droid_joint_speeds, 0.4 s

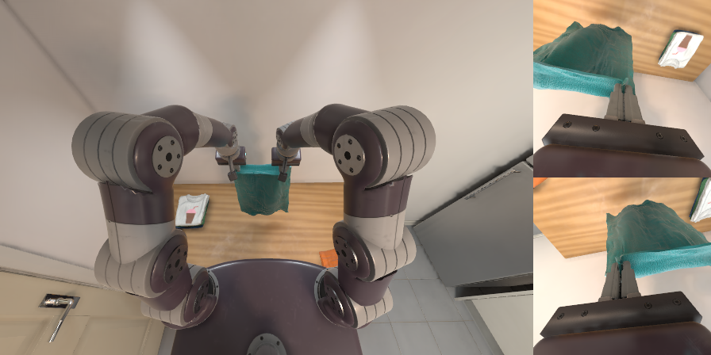R joints -20 20 -3 114 -11 33 29, 468 -58 1339, 31 0 -95, 0 100 0, 7. L joints -12 11 12 108 -7 32 17, 470 124 1340, 31 -1 -95, 0 100 -1, 6. Torso joints 990. Base. Head 0 52. Camera 13 9 1859, 62 0 -79, 0 -100 0

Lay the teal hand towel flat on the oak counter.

[-0.05, -0.01, 0.00, 0.00, -0.04, 0.01, 0.08, 0.92, 0.04, -0.03, 0.01, 0.04, 0.03, -0.02, -0.06, 0.95, 0.000, 0.001, -0.003, 0.000, 0.00, 0.00]
